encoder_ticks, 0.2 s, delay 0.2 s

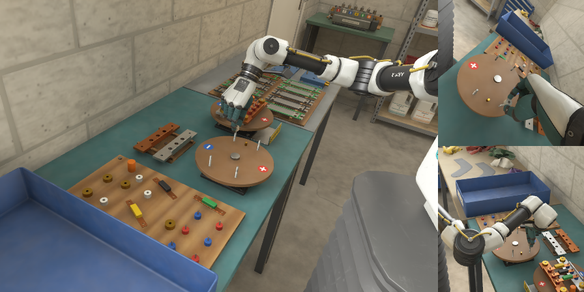R joints 7 65 100 96 -79 -55, 405 -414 106, 0 0 -100, 43 90 0, 5, tips 15 33 124, 16 62 126, 7 43 67, -10 42 60, -21 41 54. Torso joints 396. Base. Camera 401 437 598, 5 -83 -56, -98 -14 12
2131,2784,3188,3143,1146,1418,5,15,33,124,16,62,126,7,43,67,-10,42,60,-21,41,54,396,0,0,2048

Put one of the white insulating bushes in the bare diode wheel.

2130,2775,3183,3134,1145,1413,0,15,37,123,15,57,124,7,44,67,-10,42,60,-21,41,53,396,0,0,2048
